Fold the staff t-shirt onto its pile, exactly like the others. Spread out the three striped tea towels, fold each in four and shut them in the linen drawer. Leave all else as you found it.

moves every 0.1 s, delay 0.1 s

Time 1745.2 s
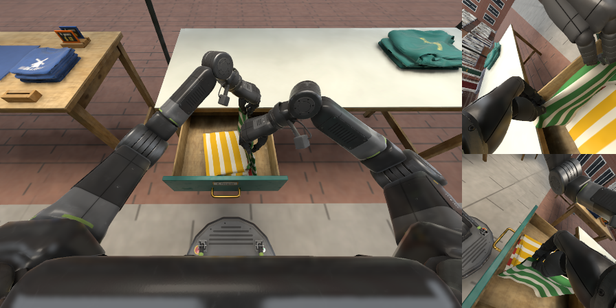C560 R514612318500600500400500499000t515536625i522551626m504551627r488547621l472549609e602587286 L514613363500599515400500499000t515462625i522448626m503449626r488453622l473451609e440586304 E500554

R482506499 L482506500500500499500
R483507499500500499500 L483507500
R484507499500500498500 L484507499500500499500
R483507498 L484507499500500498500
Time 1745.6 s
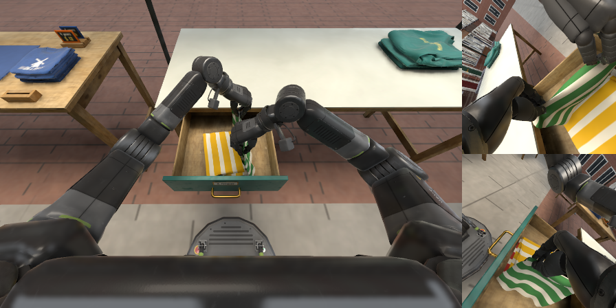C560 R506615318501600500400501499000t515536625i522551626m504551627r488547621l472549609e595590289 L506617363501599515400501499000t515462625i522448626m503449626r488453622l473451609e433590301 E500554

R484507499500500498500 L484507500500500498500
R485508498 L485507500500500498500
R486508499501500498500 L485507499
R487509498 L486509499500501498500
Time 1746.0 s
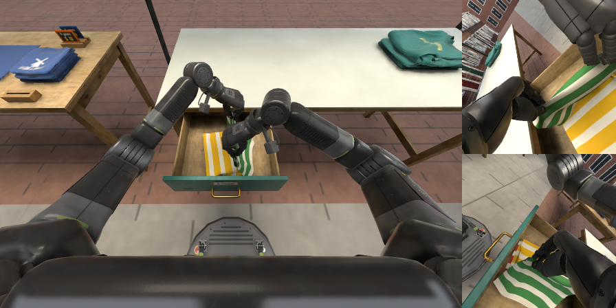C560 R500619318504600500400504499000t515536625i522551626m504551627r488547621l472549609e589592292 L500620363504599515400504499000t515462625i522448626m503449626r488453622l473451609e429593299 E500554

R487509498500500498500 L486509499
R488509499500500498500 L486510499500500498500
R488509499500500498500 L485510500500500498500
R488510499500500498500 L486510500500500498500
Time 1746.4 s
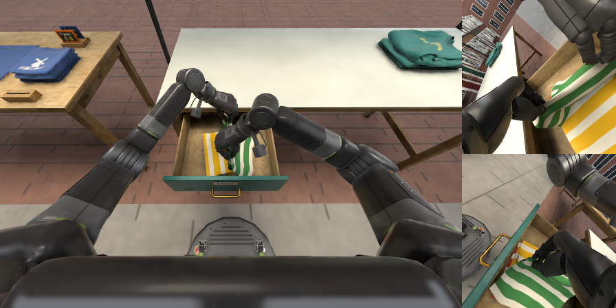C560 R496622318506600500400506499000t515536625i522551626m504551627r488547621l472549609e586593293 L495624362506599515400506500000t515462625i522448626m503449626r488453622l473451609e426595297 E500554

R488511498500500498500 L487509499501500498500
R489511498500500498500 L487509499501500498500
R488510499 L487509499500501498500
R488511499500500498500 L488510500
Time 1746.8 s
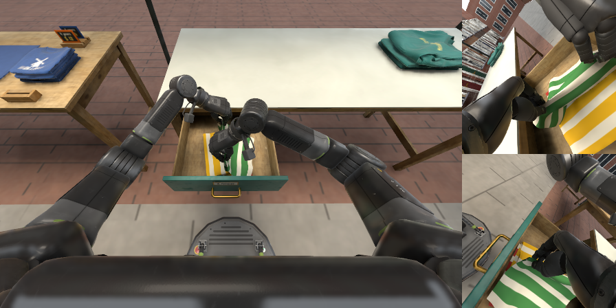C560 R491627318509600500400509499000t515536625i522551626m504551627r488547621l472549609e581595294 L489628362509598516400509500000t515462625i522448626m503449626r488453622l473451609e422597293 E500554

R488512498 L488510500500500498500
R488512498500500498500 L489510500
R488512498 L489510499500500498500
R489512499500500499500 L489510500
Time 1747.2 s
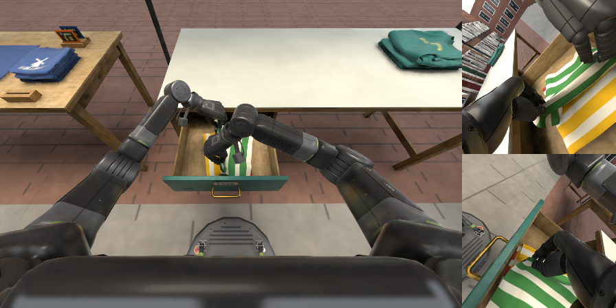C560 R486633318512599500401512499000t515536625i522551626m504551627r488547621l472549609e574597295 L484634362512598516401512501000t516462625i522448626m503449626r488453622l473451609e419600291 E500554

R489512498500500498500 L489510500500500499500
R489513498 L489510499500501498500
R488513498500500498500 L489511499
R489513499500500498500 L489511500500500498500
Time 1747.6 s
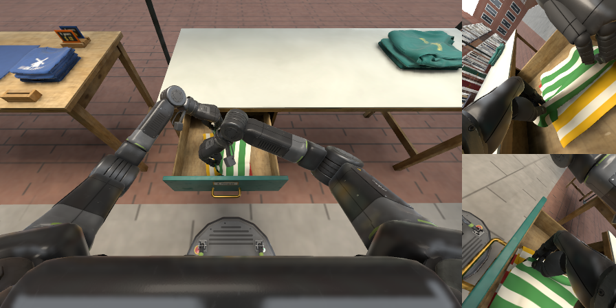C560 R482638318514599500401514499000t515536625i522551626m504551627r488547621l472549609e570598295 L480638362514598515401514501000t516462625i522448626m503449626r488453622l473451609e418601289 E500554

R489512499501500497500 L489511500500500497500
R489512498 L489512499500500497500
R488512498500501498500 L489512499501501497500
R489512499500501497500 L489512500501501498500
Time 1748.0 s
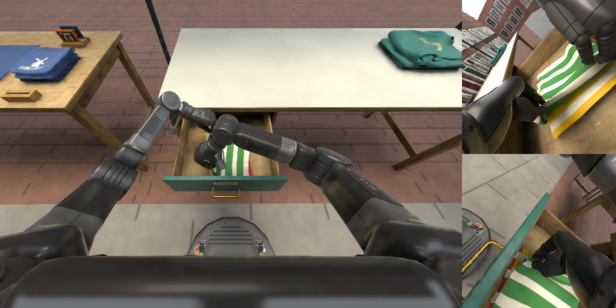C560 R476644318518598500402518499000t515536625i522551626m504551627r488547621l472549609e563599295 L475644362518597515402518501000t516462625i522448626m503449626r488453622l473451609e416603286 E500554

R491510499 L491510500500500498500
R494506499500500499500 L494506500
R497503498 L498502499
hold
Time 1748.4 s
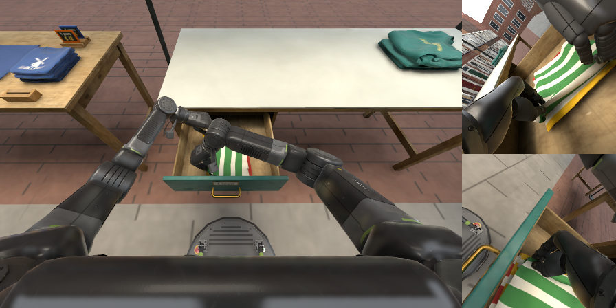C560 R473648318521598500402521499000t515536625i522551626m504551627r488547621l472549609e560600295 L471648362521597515402521502000t516462625i522448626m503449626r488453622l473451609e416604285 E500554

L501499500
hold
L501498500
Rt504534484i497480491l500501500 Lt503465483i497521490
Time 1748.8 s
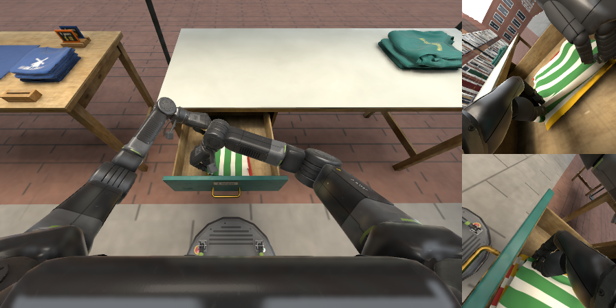C560 R473648318521598500402521499000t515536625i522551626m504551627r488547621l472549609e559600295 L471648362521597515402521502000t516462625i522448626m503449626r488453622l473451609e416604285 E500554

Rt503524490i498489495m500496496r499506501l499506501 Lt502476490i498512495m501502498r499493501l498494501
R500499499t501502497i499506500m500509498r499517502l498515501 L500498500t500500497i499492500m501489499r499479502l498484501
R499500499t500487499i500518500m500518499r500519501l499521501 L499498500t499517500i499482500m501484500r499478501l499476500
Rt500484500i499517500r500518499l500515500 L499499499t499521500i500482500m501481500r501482499l501481499
R499499500t500485501i500516499m500512500r501510499l501507499 L499499499t499518500i500485499r501491498
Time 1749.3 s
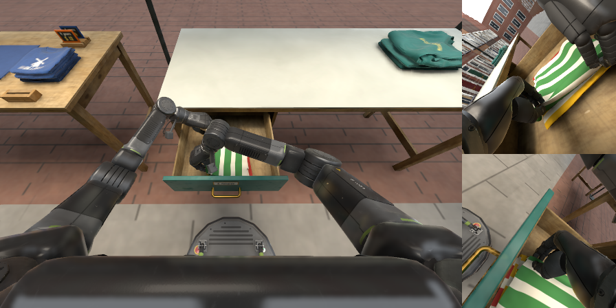C560 R472648318521598500402521499009t515535623i521558626m504560625r487561623l471563611e559600295 L471648363521597516402521502009t516464624i521441626m504439625r487436624l471436610e416604286 E500554

R499498500t500494500i500506499m500505500r500506499l502505499 L499499499t500506499i500494499r501495499l501495499
R498498499t500499500 L499499499l501498500
R498499499r500501500 L499499499
L499499499
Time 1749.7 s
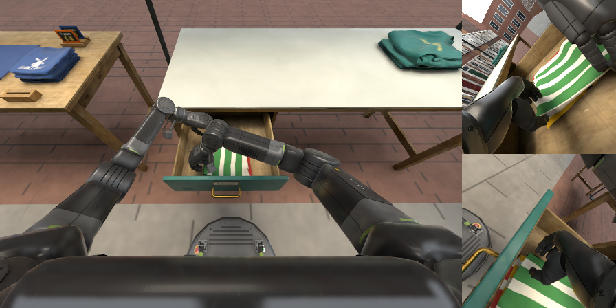C560 R472648318521598500402521499035t515522624i521572625m504572625r487572621l473572610e558600295 L470648363521597515402521502038t515480624i521427625m504426625r488426622l472424609e416603285 E500554

R499499500 L498499499
R498499499 L498499499
R498499499
R499499499 L499499499
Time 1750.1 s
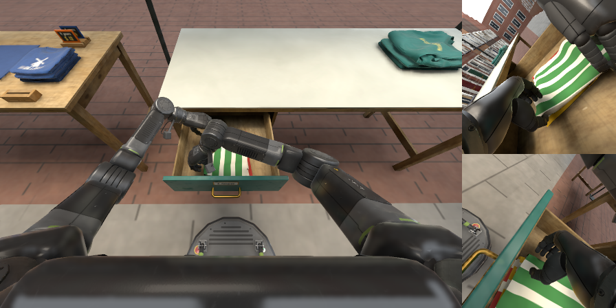C560 R471648318521598500402521499035t515522624i521572625m504572625r487572622l473573610e557600295 L469648362521597515402521502038t515480624i521427625m504426625r488426622l473424609e415603285 E500554

hold
hold
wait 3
R502499500 L502498499
hold
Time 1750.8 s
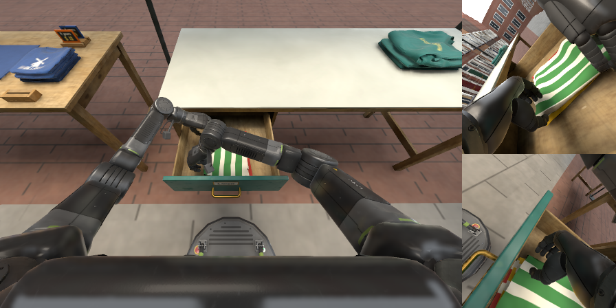C560 R470648318521598500402521499035t515522624i521572625m504572625r487572622l473573610e557600295 L468648362521597515402521502038t515480624i521427625m504426625r488426622l473424609e415603285 E500554

hold
hold
R497494499 L497494499
R493488499 L493488499
R493481499 L492481500
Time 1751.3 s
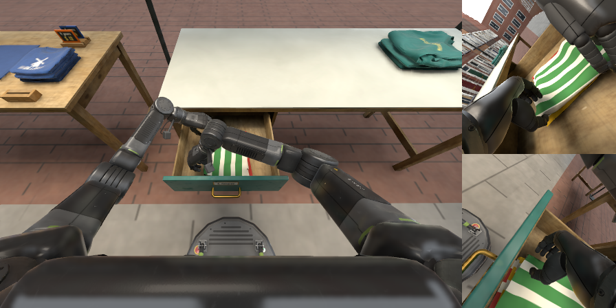C560 R470648318521598500402521499035t515522624i521572625m504572625r487572622l473573610e557600295 L468648362521597515402520502038t515480624i521427625m504426625r488426622l473424609e415603285 E500554

R497477499500500501500 L494476499500500501500
R500473500500500503500 L497472499500500503500
R503472501500500503500 L499471498500500504500
R504472501500500503500 L501472498500500503500
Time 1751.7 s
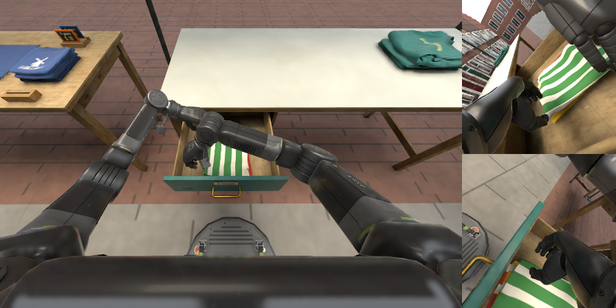C560 R468637318519598500402518499035t515522624i521572625m504572625r487572622l473573610e556596298 L465637362518597516402518502038t515480624i521427625m504426625r488426622l473424609e410600286 E500554

R504473500500500504500 L501473498500499503500
R505476500501501504500 L500477498500497502500e492491503
R507478499501503504500 L499479498499496501500
R509480499500505504500 L499481497499495500500
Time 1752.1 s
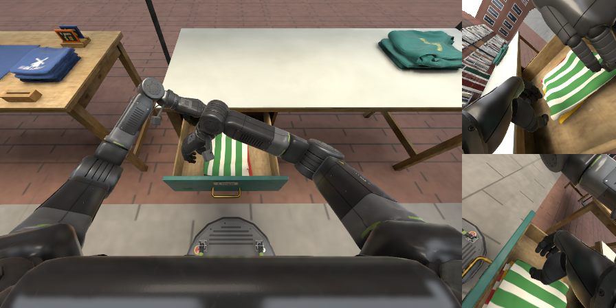C560 R469628318514599500401514500035t515522624i521572625m504572625r487572622l473573610e559595299 L465628362514598516401515500038t515480624i521427625m504426625r488426622l473424609e408597287 E500554

R511480499500506504500 L499481497499495499500
R514481499500506504500 L499482496499494499500
R517482500501506504500 L499482496499494499500
R520482499501506504500 L498483495499494500500
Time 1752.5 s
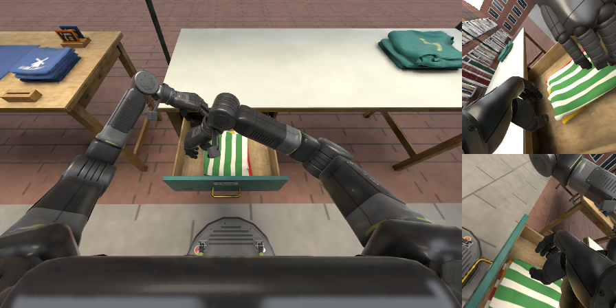C560 R474619318507600500401507509035t515522624i521572625m504572625r487572622l473573610e567594299 L464620361514598515402515491038t515480624i521427625m504426625r488426622l473424609e405596286 E500554

R521482499501506504500 L498484495499494499500
R523484499500506504500 L499485495499494499500
R526485499500506504500 L499486494499495499500
R528486499501506504500 L498487494499495500500
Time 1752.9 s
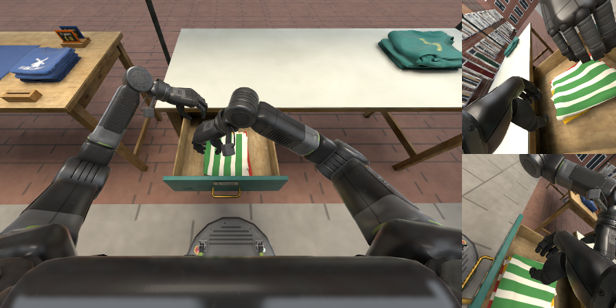C560 R481613318502600501401502516035t515522624i521572625m504572625r487572622l473573610e574594297 L463614359514598515403516483038t515480624i521427625m504426625r488426622l473424609e402595285 E500554

R530487499501506504500e531497490 L498488493499494499500
R531488498500505504500 L498490493499494499500
R532489498500505504500 L498491493499494499500
R527492499500505504500 L498493494499495500500
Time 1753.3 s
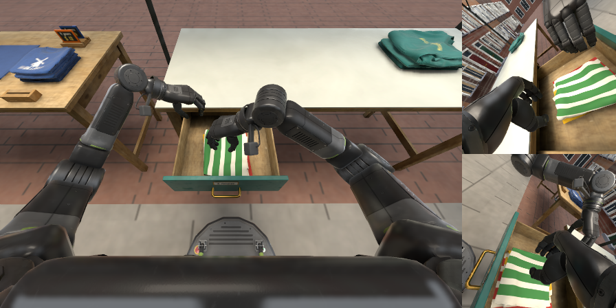C560 R495607318495600502403495526035t515522624i521572625m504572625r487572622l473573610e590593291 L462609356514598515405517474038t515480624i521427625m504426625r488426622l473424609e399595283 E500554

R520495499500504503500 L499496495500497500500
R511497499 L499498497
hold
hold
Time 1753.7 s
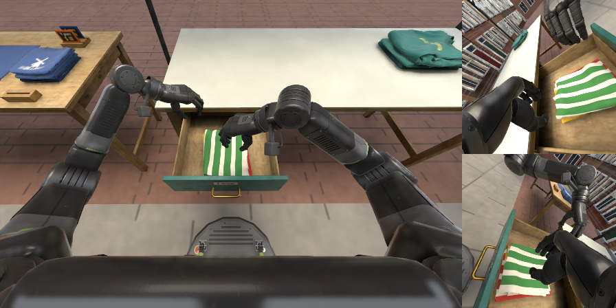C560 R502606318492600502405491530035t515522624i521572625m504572625r487572622l473573610e595593288 L461608355513598515406517470038t515480624i521427625m504426625r488426622l473424609e398595282 E500554

L500499500
hold
hold
R493503499501498498500t500498500i500502500m500502500r500502500l500503500 L501503501500502500500t500503500i500497500m500497500r500497500l500497500
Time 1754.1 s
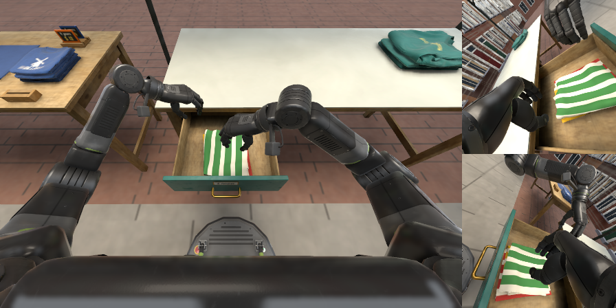C560 R502606318492600502405492530035t515522624i521572625m504572625r487572622l473573610e595593288 L461608355513598515406517470038t515480624i521427625m504426625r488426622l473424609e398595282 E500554

R484507499501497496500 L501508503500504499500t500506500i500494500m500494500r500494500l500494500
R476511500501496494500 L501512505500506499500
R472514500500495493500 L501515506500507499500
R472516500501494493500 L502516506500508499500
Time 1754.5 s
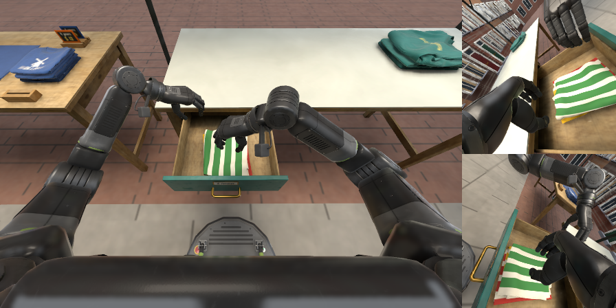C560 R495609318498600503403498525038t515520624i521573625m504573625r487574622l473576610e585593293 L462612357515598514405518476049t515485624i521421625m504421625r488421622l473419609e400596283 E500554

R474516499501494493500 L502517506500508499500
R475517499501493493500 L503517505500508499500
R477517499501493493500 L504517504500508499500
R479518499501494493500 L504517503500508500500
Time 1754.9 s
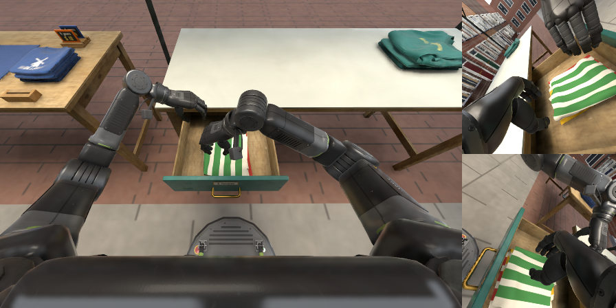C560 R484617318509600504402508516038t515520624i521574625m504573625r487574622l473576610e573593298 L462620360518598512403520488050t515486624i521421625m504420625r488420622l473418609e404597285 E500554

R481519499501495493500 L504517503500507500500
R483520499501495494500 L505517502500505499500
R485520499501496496500 L506518501500503500500
R486522498501497497500 L507519500500502500500
